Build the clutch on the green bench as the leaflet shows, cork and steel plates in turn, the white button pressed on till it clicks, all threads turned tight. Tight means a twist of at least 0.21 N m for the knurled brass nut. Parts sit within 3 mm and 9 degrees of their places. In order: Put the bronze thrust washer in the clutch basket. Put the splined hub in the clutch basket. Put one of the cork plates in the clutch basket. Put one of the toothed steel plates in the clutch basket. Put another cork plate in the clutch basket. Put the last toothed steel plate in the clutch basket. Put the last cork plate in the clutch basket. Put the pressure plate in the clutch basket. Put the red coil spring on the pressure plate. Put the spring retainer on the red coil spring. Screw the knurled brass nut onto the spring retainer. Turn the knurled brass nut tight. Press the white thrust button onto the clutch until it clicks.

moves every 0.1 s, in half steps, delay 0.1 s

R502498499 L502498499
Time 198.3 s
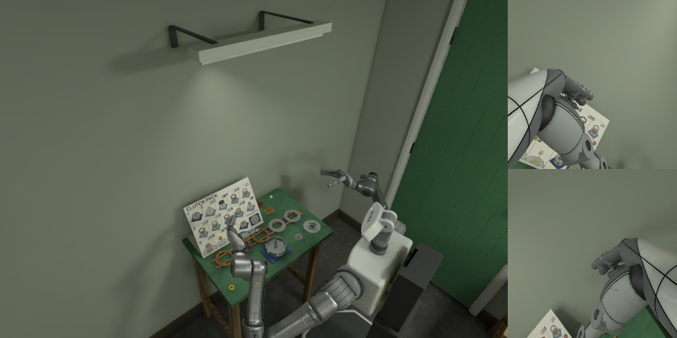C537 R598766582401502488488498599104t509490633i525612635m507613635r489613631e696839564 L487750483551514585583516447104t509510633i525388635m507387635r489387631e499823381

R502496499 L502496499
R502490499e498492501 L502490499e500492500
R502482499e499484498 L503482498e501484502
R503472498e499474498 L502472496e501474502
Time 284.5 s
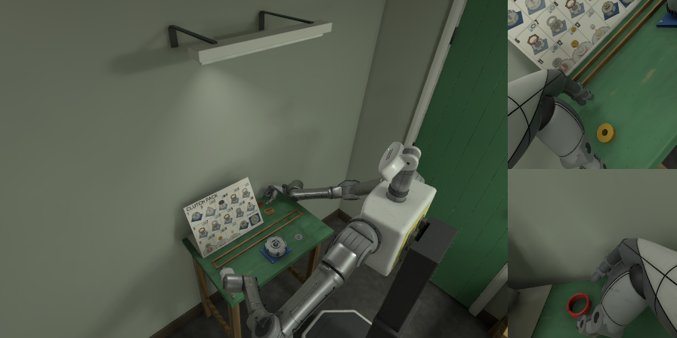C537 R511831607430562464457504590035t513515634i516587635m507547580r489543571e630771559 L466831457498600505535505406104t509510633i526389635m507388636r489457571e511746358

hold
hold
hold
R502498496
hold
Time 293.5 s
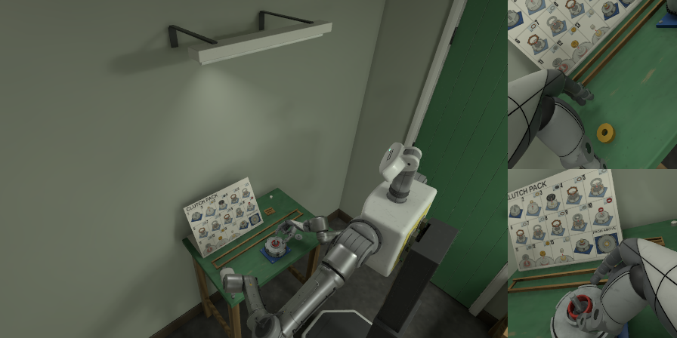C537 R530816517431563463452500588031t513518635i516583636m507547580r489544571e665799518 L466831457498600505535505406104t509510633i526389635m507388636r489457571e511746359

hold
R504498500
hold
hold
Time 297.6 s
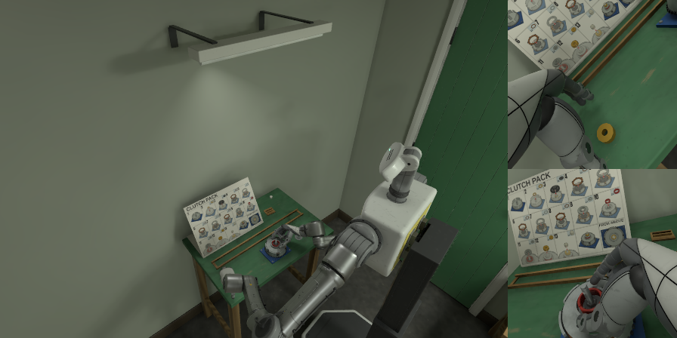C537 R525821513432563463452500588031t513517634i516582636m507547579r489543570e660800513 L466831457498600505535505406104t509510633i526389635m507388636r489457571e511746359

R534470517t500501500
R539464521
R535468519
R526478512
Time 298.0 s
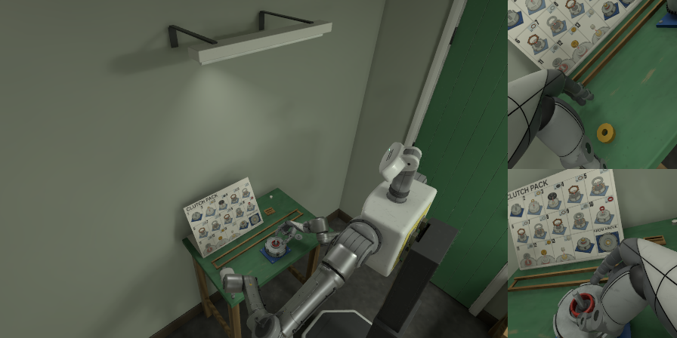C537 R530817516432563463452500588030t513519634i516582636m507547580r489544571e665799518 L466831457498600505535505406104t509510633i526389635m507388636r489457571e511746359

R513486506
hold
R503498501
hold
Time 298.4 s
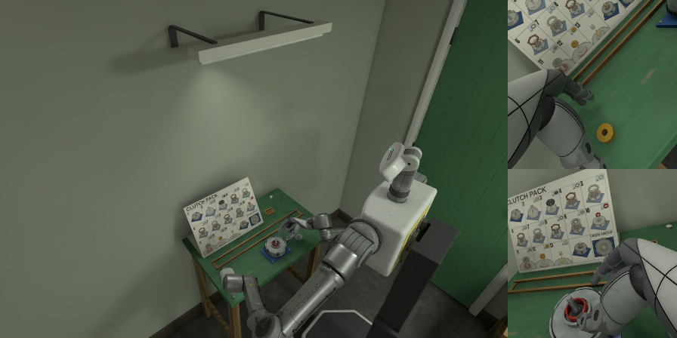C537 R534813518431562463452500588030t513519634i516582636m507547580r489544571e667798520 L466831457498600505535506406104t509510633i526389635m507388636r489457571e511746359

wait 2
Rt500499500i500502500m499500501
Rt499493501i502509501m499501512
Rt497483502i504518502m498510534
Rt496477500i506523500m499540549
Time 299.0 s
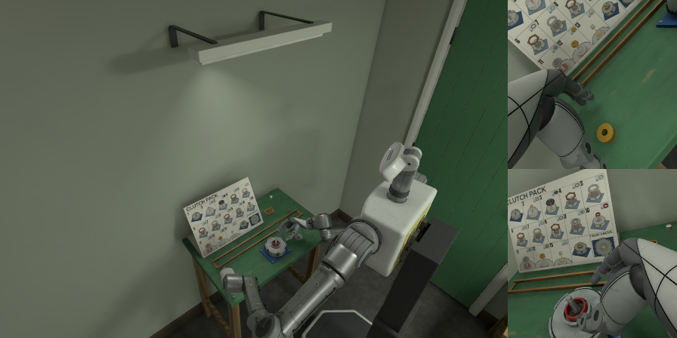C537 R534813518432563463452500588033t513517634i517586636m506547584r489544571e668798520 L466831457498600505535505406104t509510633i526389635m507388636r489457571e511746359

Rt497480498i507519498m500556540
Rt498488497m502546517
Ri503504499m502526502
Rm501513499
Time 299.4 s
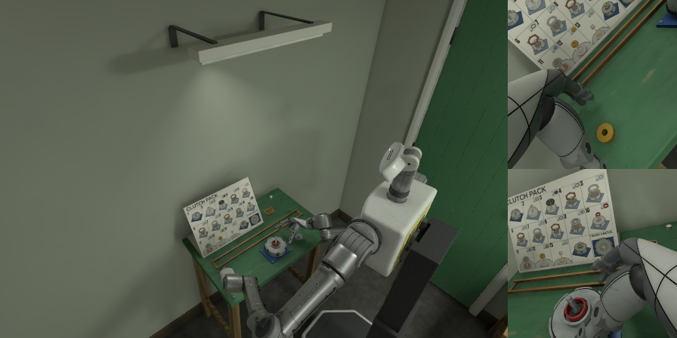C537 R534813518432563463452500588097t509492634i524610636m506600636r489544571e668798520 L466831457498600505535505406104t509510633i526389635m507388636r489457571e511746359

hold
R505488501502498499500t501505500i500497500m500493500
R508470505504496495500t501509501i500493501m500487501
R513462511511490491500t502511500i500491500m500488500
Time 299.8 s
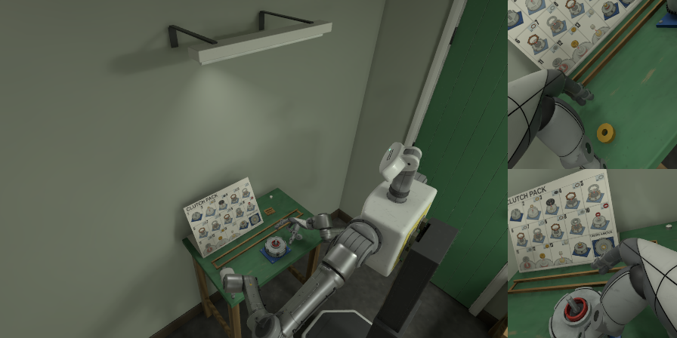C537 R534812518432563462451500587103t509491633i525611635m507610635r489544571e668798520 L466831457498600505535505406104t509510633i526389635m507388636r489457571e511746359

R522470517517484485500t502510500i500491500m500490500e494474579
R530482522524480481500t502510500i500491500m500490500e497466591
R531492523525478480500t502510500i500491500m500490500
R530496522524476478500t502511501i500490500m500490500
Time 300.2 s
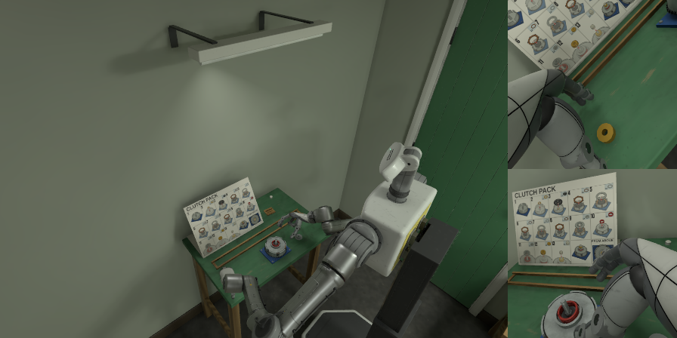C537 R538807521442573464443495582075t511505634i525598636m507593635r489544571e667793534 L466831457498600505535505406104t509510633i526389635m507388636r489457571e511746359

R530498522524476478500t502511501i500490500m500490500
R531496521524478478500t502511500i500489500m500495500
R531498521524478478500t501508500i500489500m500495500
R530498522524478478500t500501499i500498499
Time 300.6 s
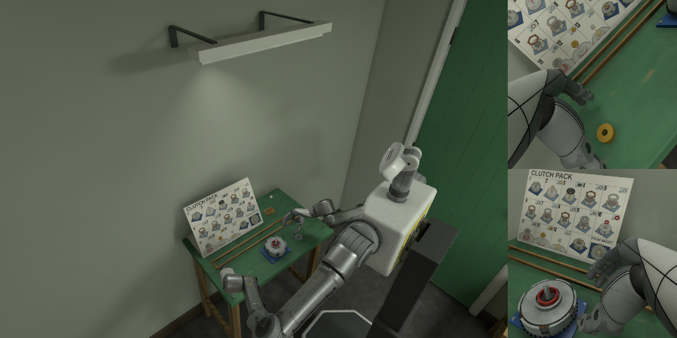C537 R545807526459587471430491570048t513519634i525585636m507582635r489544571e666786549 L466831457498600505535505406104t509510633i526389635m507388636r489457571e511746359

R530498522525478480500t500510498i500495499m500491498r500500498e486452562
R529500520525478480500t500501500i500498500m500498500r500500501e486454558
R529504520524476478500t500503500m500499500r500500501
R531514521524476478500t500510498i500494499m500496499r500500498
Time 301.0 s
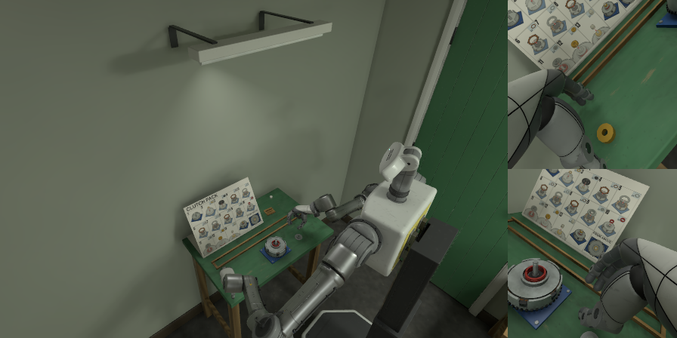C537 R551808531477596482418490557034t515526633i525578635m507575634r489544570e665777561 L466831457498600505535505406104t509510633i526389635m507388636r489457571e511746359

R531524521524478478500t500499500i500499500m500502500r501500500
R527544517521480480500i500501500m500503501
R522572513517486485500r500500502
R514582508511492491500e505510490
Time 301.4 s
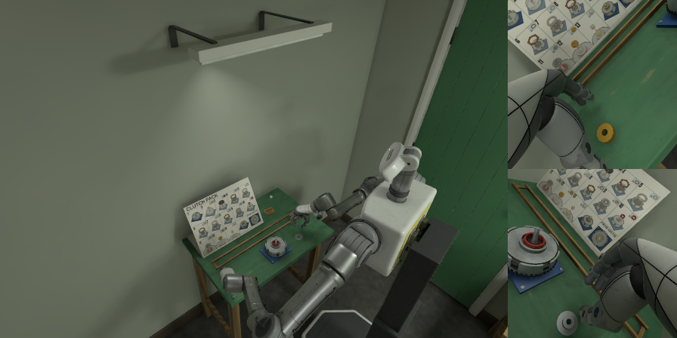C537 R558814536493600497409495541034t515527633i525576635m507577635r490544571e663771567 L466831457498600505535505406104t509510633i526389635m507388636r489457571e511746358

R508570502
R504544500500498500500
R504520500
hold
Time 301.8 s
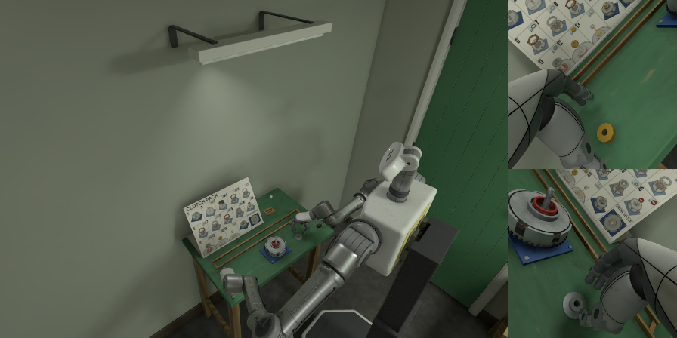C537 R559828537498600501407498538037t514524634i525577635m507578635r489544571e665773565 L466831457498600505535505406104t509510633i526389635m507388636r489457571e511746359

hold
hold
R500514500
R500530500
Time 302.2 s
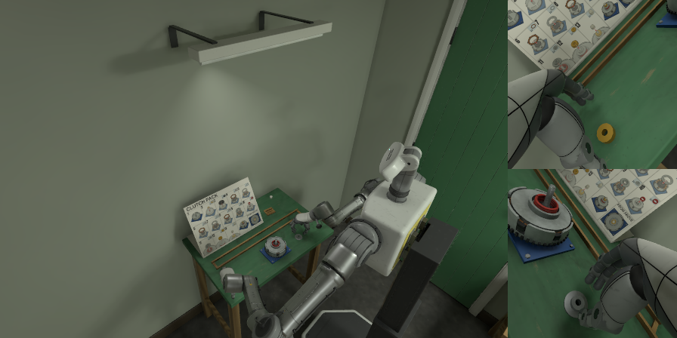C537 R560829537497600501407497537037t514524634i525577635m507578635r489544571e665773564 L466831457498600505535505406104t509510633i526389635m507388636r489457571e511746359

R500536500
R502532499
R503522501
R503512501
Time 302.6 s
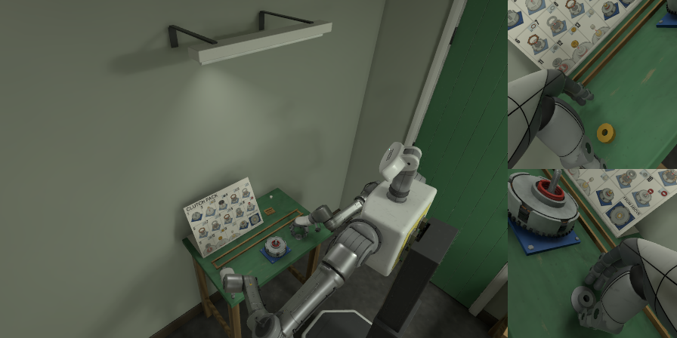C537 R559836537498600501407497537037t514524634i525577635m507578635r489544571e665776562 L466831457498600505535505406104t509510633i526389635m507388636r489457571e511746359

hold
hold
Rt500499501
Rt500502501i500498500m500496500
Rt501504501i500496501m500495500
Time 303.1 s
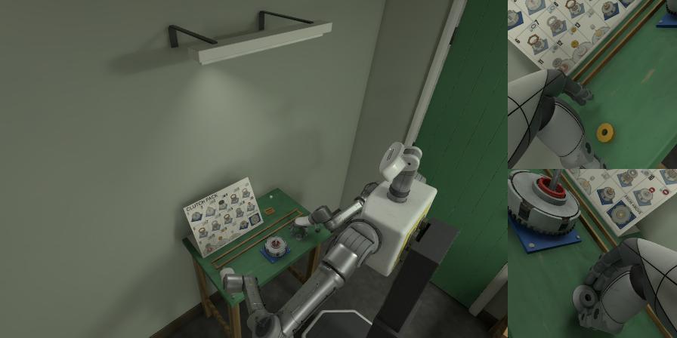C537 R559836537498600501407497537037t514524634i525577635m507578635r489544571e665776561 L466831457498600505535506406104t509510633i526389635m507388636r489457571e511746359

Rt501505500i500496500m500495500
Rt501506500i500495500m500495500
Rt501507500i500494500m500498500
Rm500500499
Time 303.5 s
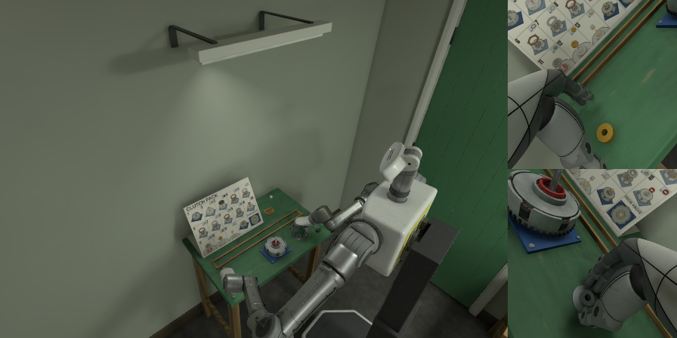C537 R559836537498600501407498537031t514525635i525572635m507573636r489544571e665776561 L466831457498600505535506406104t509510633i526389635m507388636r489457571e511746359

Rt501508499i500494500m500500499
Rt502509499i500494500
Rt501508499i500499499
Rt500504499i500497499
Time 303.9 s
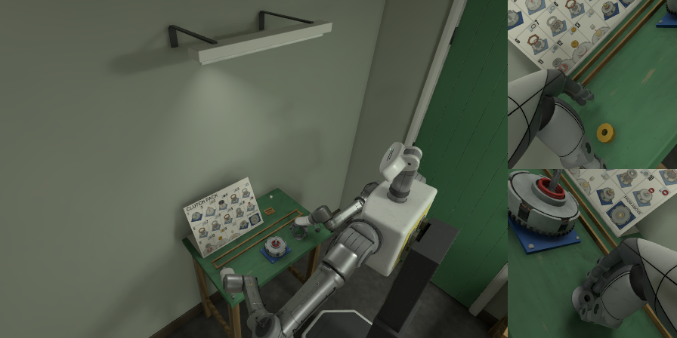C537 R559836537497600501407497537024t515530635i526567636m507573635r489544571e665776561 L466831457498600505535506406104t509510633i526389635m507388636r489457571e511746359

Rt501508498i499495498m500497499r500500499
Rt501512497i499492498m500495499r500500497
R503494501t501512497
R504474500t501512497r500500497e497490514
R503442501t501512497r500500497e493480523
R502412499e488470531
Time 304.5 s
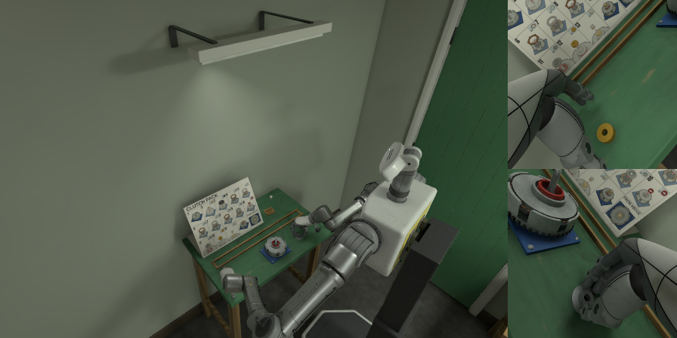C537 R559834537497600501407497537022t515531634i527569636m507569634r489544568e665776562 L466831457498600505535505406104t509510633i526389635m507388636r489457571e511746359

R493400493t501511497r500500497e474470530
R481400484e454474524
R458418469t501511497r500501497e428488509
R435446455e405500490
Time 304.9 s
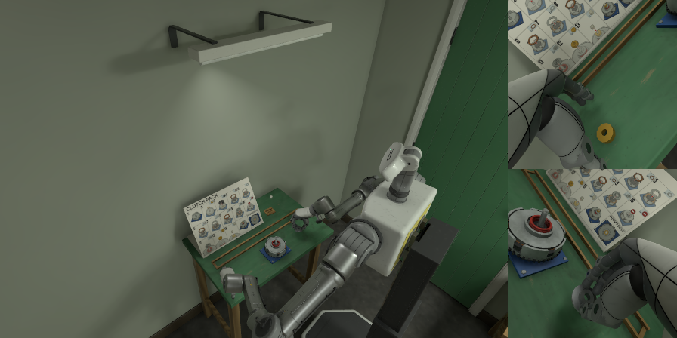C537 R557816536497600501407497538021t515532634i527569636m507568634r489544565e661770568 L466831457498600505535505406104t509510633i526389635m507388636r489457571e511746358

R421472443t501510497r500501497e394510473
R416490439e394512461
R416498439e400510456
R419500440t501510498r500502499e405506452
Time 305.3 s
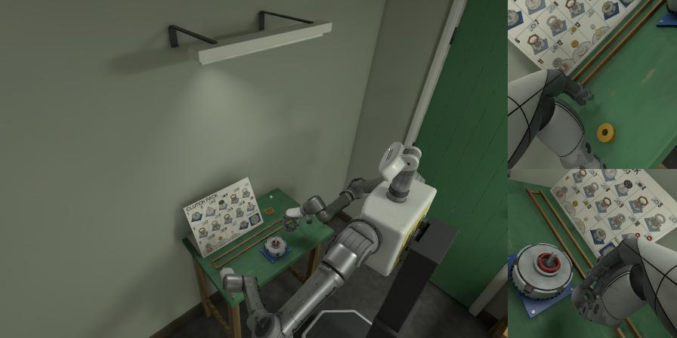C537 R541809525498600501407498538021t515532634i527570636m507568634r489545561e640771563 L466831457498600505535505406104t509510633i526389635m507388636r489457571e511746359

R429500449e419502456
R448500461e441500465
R469498477
R489498490
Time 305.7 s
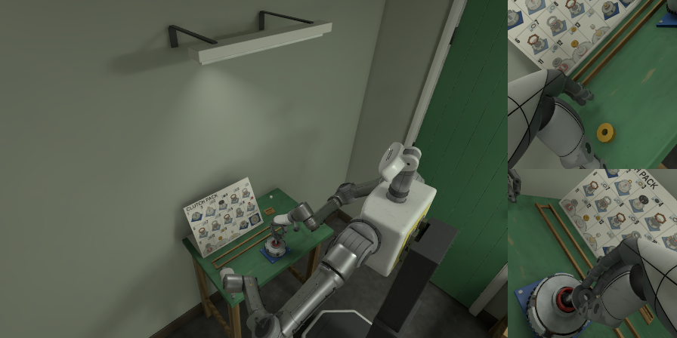C537 R526809515498600501407498538021t515532634i527569636m507568634r489547560e624772555 L466831457498600505535505406104t509510633i526389635m507388636r489457571e511746358

hold
hold
hold
R502508499
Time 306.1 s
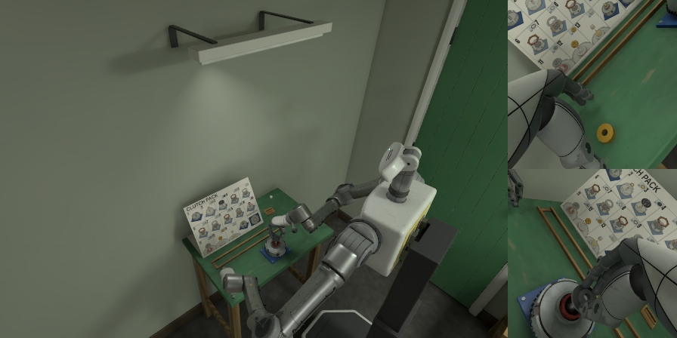C537 R524809513497600501407497537021t515532634i527569636m507568634r489547560e622772553 L466831457498600505535505406104t509510633i526389635m507388636r489457571e511746358

R502518496
R503526498
R504528500
R503530501
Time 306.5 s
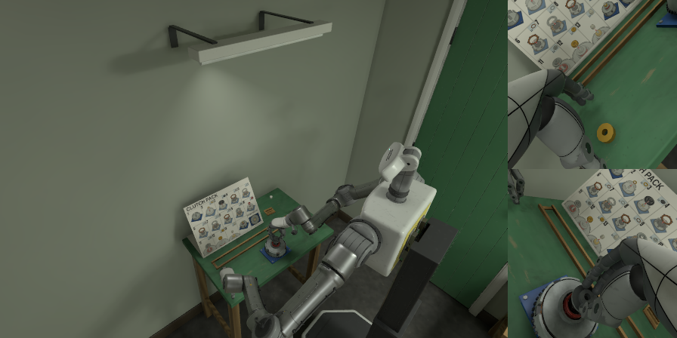C537 R524813513497600501407497538020t515532634i527569636m507568634r489547560e623773552 L466831457498600505535505406104t509510633i526389635m507388636r489457571e511746358

R503526501502500499500t501510497
Rt500506498i498494498m500502500r500499502
Rt500500499i499501499m500505501r500497507
R503498501t499495500i499505499m500506501r500499507
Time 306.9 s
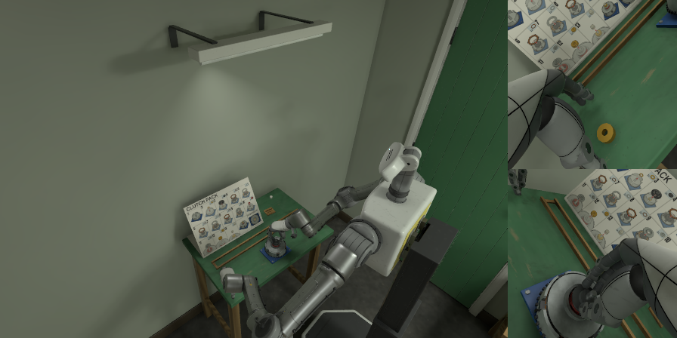C537 R524818513498600502407498537021t515532634i526569636m507568634r489547561e624775551 L466831457498600505535505406104t509510633i526389635m507388636r489457571e511746358

Rt499495500i500505499m500505501r500498508
Ri500504500
Rr500499503
hold
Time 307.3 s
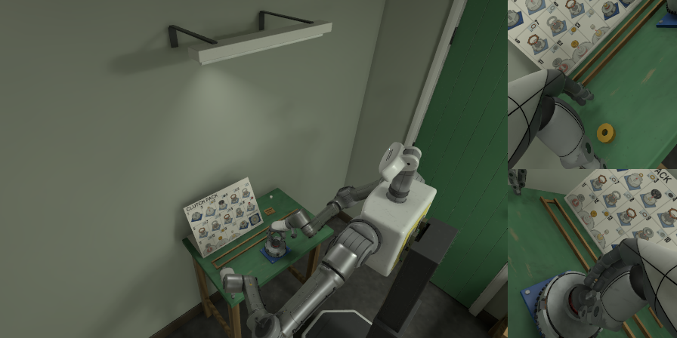C537 R524818513498600502407498537031t515527634i526574635m507575635r489543570e624775551 L466831457498600505535505406104t509510633i526389635m507388636r489457571e511746358

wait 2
Li499499500m500501500
Li497499499m499516499
Li494499499m499547484
Li493499499m500559458
Li494500500m501541451
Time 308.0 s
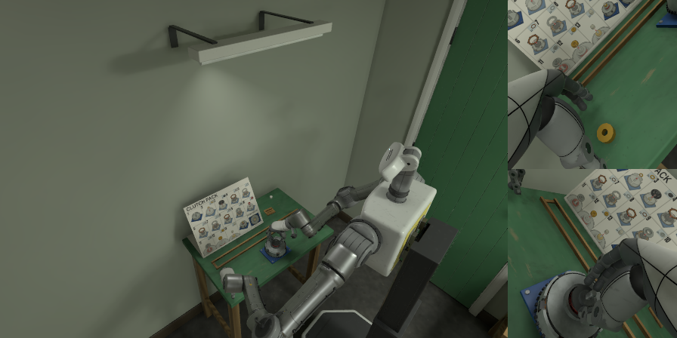C537 R524818513498600502407498537032t515527634i526575635m507575635r489544571e624775551 L466831457498600505535505406094t509510633i522388635m506411632r489457571e511746358

Lm501516465
hold
Lm500501495
hold
